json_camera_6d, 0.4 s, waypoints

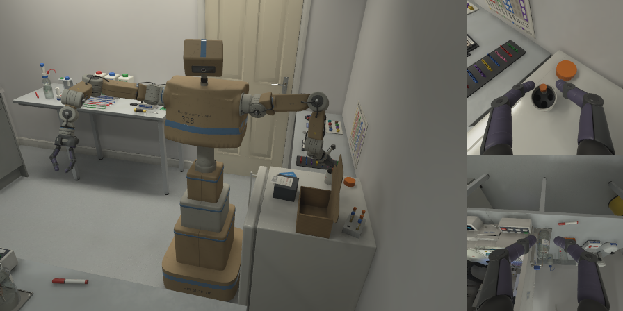R -736 57 1379, -13 99 0, 98 13 -15, 29, tips 0 -23 146, 0 23 146. L 540 62 1732, 62 38 69, 54 44 -72, 34, tips 0 26 146, 0 -25 146. Base. Camera 991, 4 -87 -49
{"right": {"position": [-0.736, 0.057, 1.379], "rotation": [0.147, 0.017, 0.989, 0.980, 0.133, -0.148], "gripper": 0.029, "thumb": [0.000, -0.023, 0.146], "index": [0.000, 0.023, 0.146]}, "left": {"position": [0.540, 0.062, 1.732], "rotation": [0.573, -0.817, -0.066, 0.541, 0.437, -0.719], "gripper": 0.034, "thumb": [0.000, 0.026, 0.146], "index": [0.000, -0.025, 0.146]}, "base": [0.000, 0.000, 0.000]}

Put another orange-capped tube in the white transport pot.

{"right": {"position": [-0.737, 0.058, 1.380], "rotation": [0.147, 0.017, 0.989, 0.980, 0.134, -0.148], "gripper": 0.029, "thumb": [0.000, -0.023, 0.146], "index": [0.000, 0.023, 0.146]}, "left": {"position": [0.544, 0.047, 1.635], "rotation": [0.635, -0.755, 0.165, 0.531, 0.270, -0.803], "gripper": 0.034, "thumb": [0.000, 0.027, 0.146], "index": [0.000, -0.025, 0.146]}, "base": [0.000, 0.000, 0.000]}
